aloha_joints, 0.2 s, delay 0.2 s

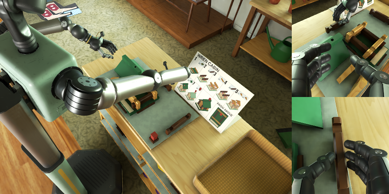R joints 60 11 -43 11 -59 0 85, 720 -129 64, 27 59 -76, 94 -34 7, 17, tips 0 -19 145, 23 16 147, 0 16 147, -23 17 147. L joints 21 56 -31 115 -48 -6 146, 537 143 239, 42 -69 -59, -85 -52 1, 36, tips 0 28 145, 23 -26 147, 0 -26 147, -23 -26 147. Torso joints 886. Base. Camera -156 -684 1181, 48 38 -79, 64 -77 2
[0.370, 0.978, -0.542, 2.002, -0.832, -0.103, 2.553, 0.29, 0.000, 0.028, 0.145, 0.023, -0.026, 0.147, 0.000, -0.026, 0.147, -0.023, -0.026, 0.147, 1.044, 0.187, -0.756, 0.199, -1.036, 0.005, 1.477, 0.13, 0.000, -0.019, 0.145, 0.023, 0.016, 0.147, 0.000, 0.016, 0.147, -0.023, 0.017, 0.147, 0.886, 0.000, 0.000, 0.000]

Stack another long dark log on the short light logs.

[0.370, 0.974, -0.553, 1.987, -0.820, -0.102, 2.537, 0.28, 0.000, 0.027, 0.145, 0.023, -0.026, 0.147, 0.000, -0.026, 0.147, -0.023, -0.025, 0.147, 1.074, 0.175, -1.428, 0.237, -0.804, 0.504, 1.926, 0.02, 0.000, -0.012, 0.143, 0.023, 0.012, 0.146, 0.000, 0.010, 0.145, -0.023, 0.013, 0.145, 0.892, 0.000, 0.000, 0.000]
